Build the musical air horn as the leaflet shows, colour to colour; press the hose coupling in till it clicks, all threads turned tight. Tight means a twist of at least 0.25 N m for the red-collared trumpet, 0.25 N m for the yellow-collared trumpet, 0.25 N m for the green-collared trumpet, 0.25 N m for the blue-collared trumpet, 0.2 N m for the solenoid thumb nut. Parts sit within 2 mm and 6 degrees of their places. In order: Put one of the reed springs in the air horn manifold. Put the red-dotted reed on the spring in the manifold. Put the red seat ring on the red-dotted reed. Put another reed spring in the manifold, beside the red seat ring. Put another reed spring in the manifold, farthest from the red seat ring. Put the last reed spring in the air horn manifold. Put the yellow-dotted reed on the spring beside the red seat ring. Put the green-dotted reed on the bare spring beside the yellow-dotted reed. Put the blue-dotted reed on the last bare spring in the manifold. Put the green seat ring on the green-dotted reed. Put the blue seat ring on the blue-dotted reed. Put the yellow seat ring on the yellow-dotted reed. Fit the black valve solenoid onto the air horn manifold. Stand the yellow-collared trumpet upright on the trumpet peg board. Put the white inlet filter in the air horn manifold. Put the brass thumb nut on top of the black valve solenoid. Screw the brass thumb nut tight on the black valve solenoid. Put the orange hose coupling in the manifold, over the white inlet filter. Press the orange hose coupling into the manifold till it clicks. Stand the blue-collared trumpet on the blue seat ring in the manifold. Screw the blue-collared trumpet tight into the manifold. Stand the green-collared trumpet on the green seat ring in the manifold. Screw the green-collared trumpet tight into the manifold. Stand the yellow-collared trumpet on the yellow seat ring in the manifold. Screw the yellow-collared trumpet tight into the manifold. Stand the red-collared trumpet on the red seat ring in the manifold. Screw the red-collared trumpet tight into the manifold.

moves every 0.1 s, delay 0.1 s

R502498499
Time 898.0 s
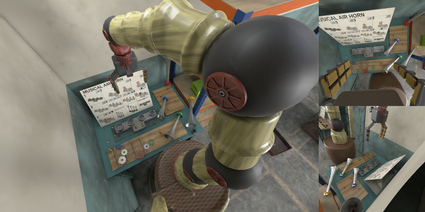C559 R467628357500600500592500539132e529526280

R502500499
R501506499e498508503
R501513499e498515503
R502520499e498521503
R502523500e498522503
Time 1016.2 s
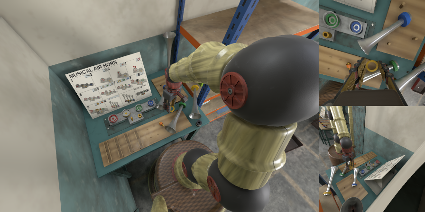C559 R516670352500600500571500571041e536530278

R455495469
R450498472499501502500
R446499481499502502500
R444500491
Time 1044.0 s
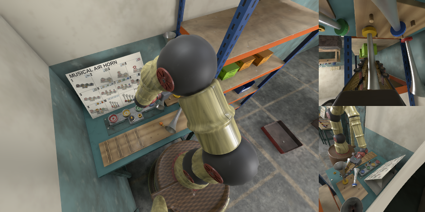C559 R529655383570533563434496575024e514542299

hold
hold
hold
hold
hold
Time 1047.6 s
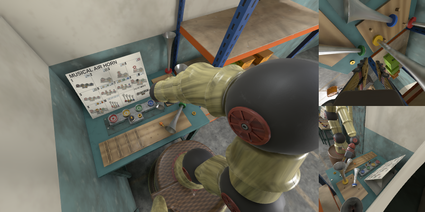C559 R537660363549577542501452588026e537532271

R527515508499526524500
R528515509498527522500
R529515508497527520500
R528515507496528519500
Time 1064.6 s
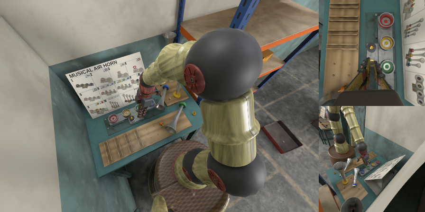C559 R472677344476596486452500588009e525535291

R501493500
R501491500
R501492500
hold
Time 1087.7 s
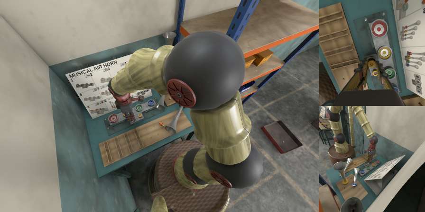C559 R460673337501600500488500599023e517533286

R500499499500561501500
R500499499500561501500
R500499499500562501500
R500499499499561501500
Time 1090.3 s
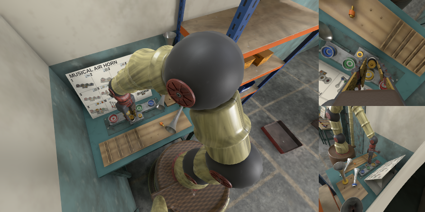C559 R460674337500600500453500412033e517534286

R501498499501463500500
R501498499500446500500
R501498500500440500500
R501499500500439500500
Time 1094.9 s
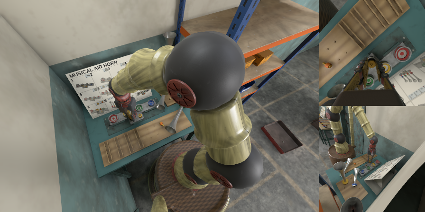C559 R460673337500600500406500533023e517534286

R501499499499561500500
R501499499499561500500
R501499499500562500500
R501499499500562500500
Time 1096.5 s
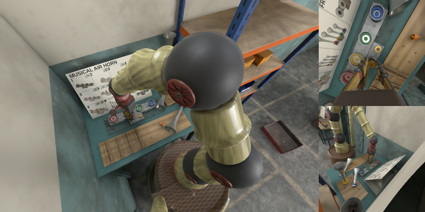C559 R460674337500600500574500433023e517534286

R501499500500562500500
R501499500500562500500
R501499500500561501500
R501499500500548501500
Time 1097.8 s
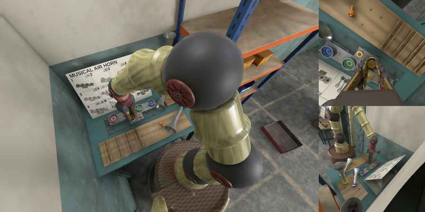C559 R460674337500600500453500412023e517534287

hold
hold
hold
hold
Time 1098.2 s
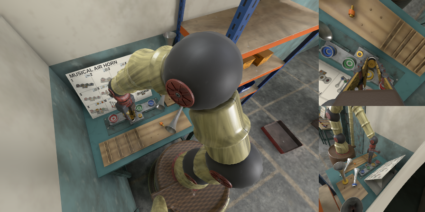C559 R459674337500600500453500412027e517534287

R502498499
hold
R501498499500486500500
R501498500500463500500
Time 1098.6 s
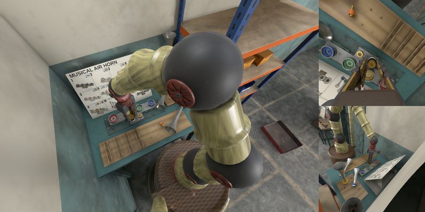C559 R460674337500600500453500412033e517534286

R501498500500446500500
R501498500500440500500
R501498499500439501500
R501499499500438501500
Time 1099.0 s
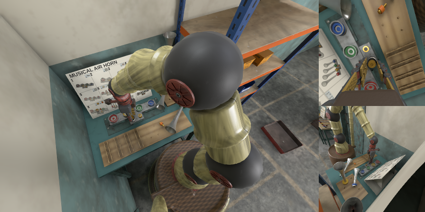C559 R460674337501600500518500402033e517534286

R502499499500438500500
R502498500501439500500
R501498500501439500500
R501498499500439500500
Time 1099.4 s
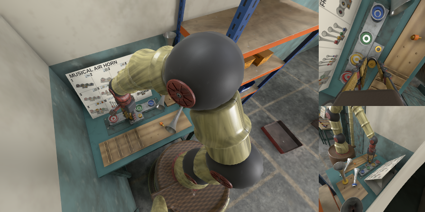C559 R460674337500600500588500452033e517534286

R501499499500439500500
R501499500500439500500
R502499500500438500500
R501498500500438500500
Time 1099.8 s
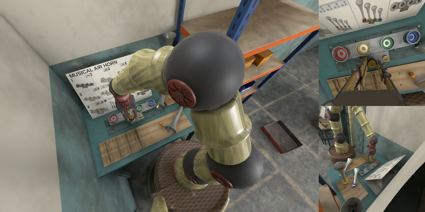C559 R460674337500600500593500537033e517534286

R501498499501439500500
R501498499501439500500
R502499499501439500500
R501499500500439500500
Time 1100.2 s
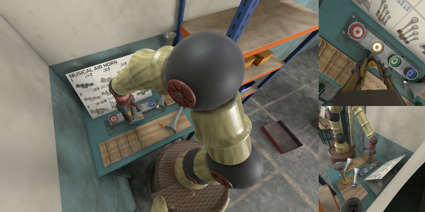C559 R460674337500600500540500592033e517534286

R501498500500439500500
R501498500500439500500
R501498499501439500500
R501499499501439500500
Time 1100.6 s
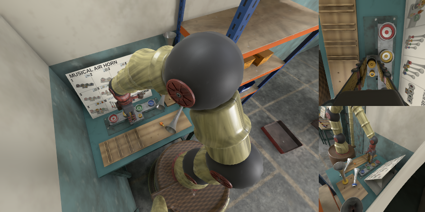C559 R460674337500600499445501583033e517534286

R501499499500438500500
R502499500500438500500
R501498500500439500500
R501498499500439500500
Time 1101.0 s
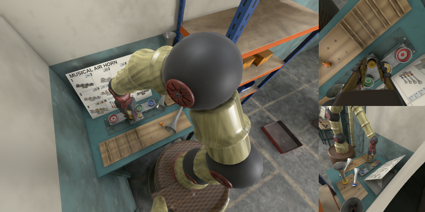C559 R460674337500600500400500510033e517534287

R501498499500452500500
R502498500500476500500
hold
R501499500500499501500
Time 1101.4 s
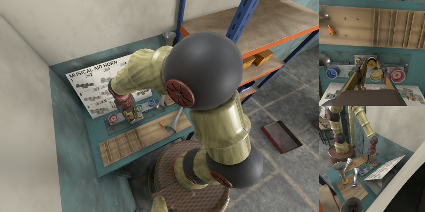C559 R460674337501600500415501447033e517534287

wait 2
R501498499
hold
R501498499500501500487
hold
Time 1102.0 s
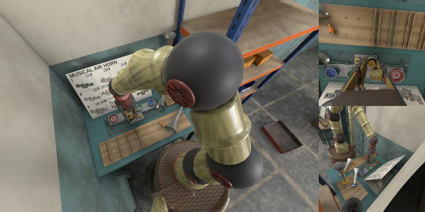C559 R460674337500600500416500446033e517534286

hold
hold
hold
hold
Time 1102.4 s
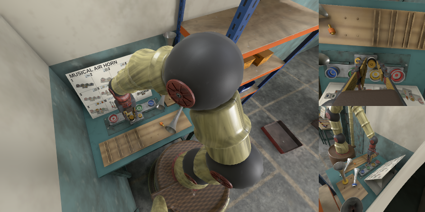C559 R460674337500600500415500447032e517534286

hold
hold
R502498500500504500500
R502498500500524500500
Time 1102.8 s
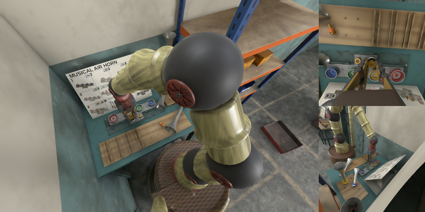C559 R460674337500600500415500447023e517534286

R502499500500546500500
R502499500500559500500
R502499499500561500500
R502499499500561500500
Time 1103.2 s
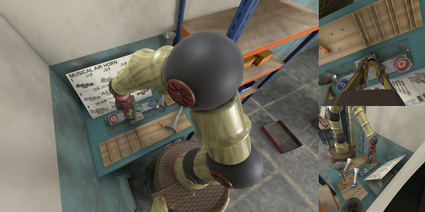C559 R460674337500600500400500499023e517534287

R501499499500561500500
R501499499500562500500
R501499499499562500500
R501499499499561500500
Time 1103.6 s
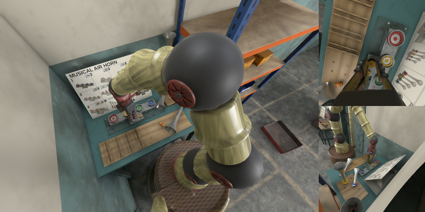C559 R460674337500600500436500577023e517534286

R501499499500561500500
R501499499500561500500
R501499499500561501500
R501499499500561501500
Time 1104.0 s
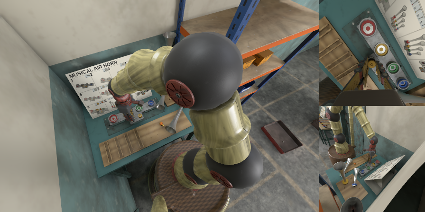C559 R460674337501600500519500598023e517534286

R501499499500561501500
R501499499499562501500
R501499499499562501500
R501498499500561501500
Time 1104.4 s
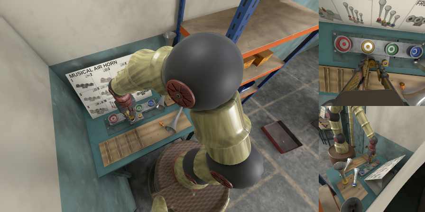C559 R460674337500600500588500548023e517534286

R500498499500561501500
R500498499500561501500
R500498500500561501500
R501498500500561501500
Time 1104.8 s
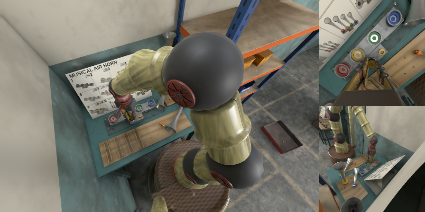C559 R460674337500600500593500462023e517534286

R501498500500562501500
R501499500500562501500
R501499500500561500500
R501499500500561500500
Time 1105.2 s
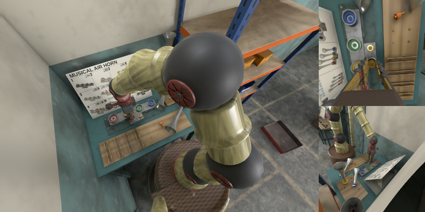C559 R460674337500600500529500404023e517534286

R501499500500557500500
R501498500500537500500
hold
hold
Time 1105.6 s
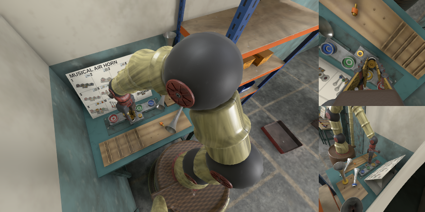C559 R460674337500600500456500410023e517534287

hold
R501498500500500500510
hold
hold
hold
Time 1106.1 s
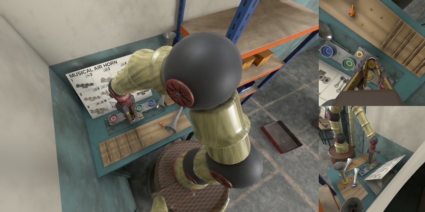C559 R460674337501600500454500411024e517534287

hold
hold
R502499499501487501500
R502499499501463501500
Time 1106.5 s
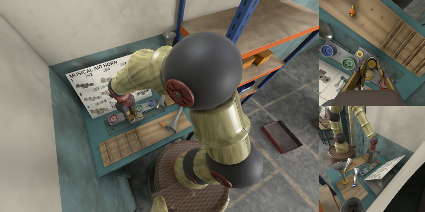C559 R460674337500600500456500410033e517534287

R502499499500446500500
R500498500500440499500
R500498500500439500500
R501498500500439500500
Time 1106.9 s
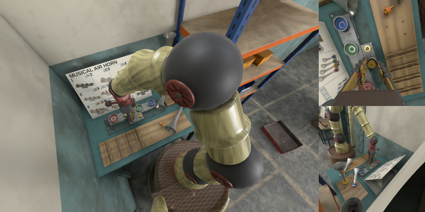C559 R459674337500600500530500405033e517534286

R502498500500439500500
R502498499500439500500
R501499499500439500500
R501499499500439500500
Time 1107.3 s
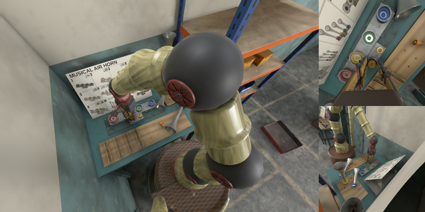C559 R460674337500600500593500462033e517534286

R501499500500439500500
R502498500500439500500
R502498500500439500500
R501498499501439500500
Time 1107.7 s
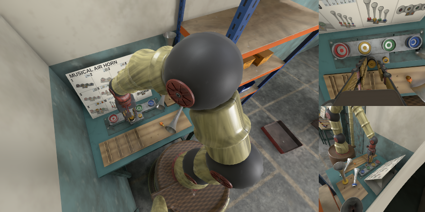C559 R460674337500600500588500548033e517534287

R501499499501439500500
R501499499500439500500
R501498500500439500500
R501498500500439500500
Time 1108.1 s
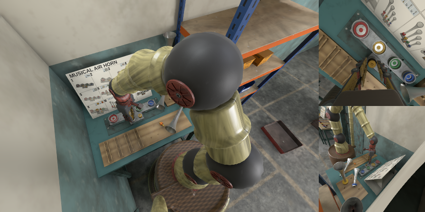C559 R460674337500600500519500598033e517534287

R501498500500439500500
R501499499500439500500
R501499500501439500500
R501499499501439500500
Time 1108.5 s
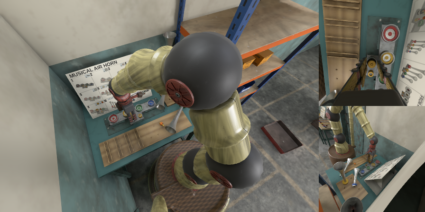C559 R460674337500600500436501577033e517534287

R501498499500439500500
R502498499500439500500
R502498500500439500500
R501498500500439500500
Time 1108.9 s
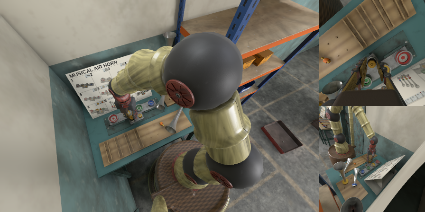C559 R460674337500600500400500500033e517534286

R501498500500452500500
R501499499500475500500
hold
hold
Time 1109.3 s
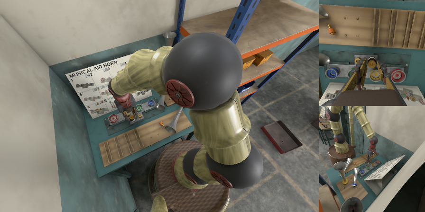C559 R460674337501600500415501447033e517534287

hold
R501498500500501501480
hold
R502498500500500500500
hold
